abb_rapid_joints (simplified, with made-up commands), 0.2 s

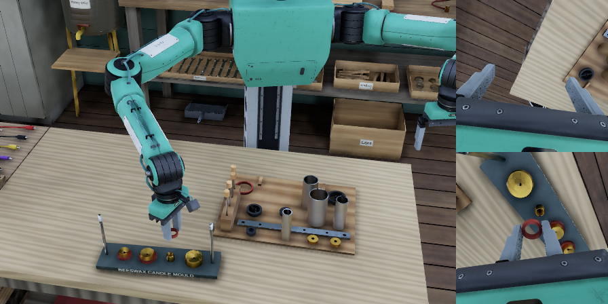R joints 91 41 -102 63 97 -80 -31, 733 -376 891, -1 1 -100, 80 -61 -1, 30. L joints 101 54 -92 91 97 -97 37, 623 356 1048, 0 0 -100, 0 -100 0, 110. Torso joints 599. Camera 1808 -307 1923, -81 6 -59, 8 100 -1
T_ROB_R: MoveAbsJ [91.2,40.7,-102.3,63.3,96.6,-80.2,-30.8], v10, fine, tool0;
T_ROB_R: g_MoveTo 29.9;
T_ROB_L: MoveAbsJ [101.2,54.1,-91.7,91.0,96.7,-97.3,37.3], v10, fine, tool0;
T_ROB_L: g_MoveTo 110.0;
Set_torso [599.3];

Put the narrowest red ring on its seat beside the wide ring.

T_ROB_R: MoveAbsJ [88.0,39.1,-101.9,58.9,95.7,-77.7,-33.4], v200, fine, tool0;
T_ROB_R: g_MoveTo 0.0;
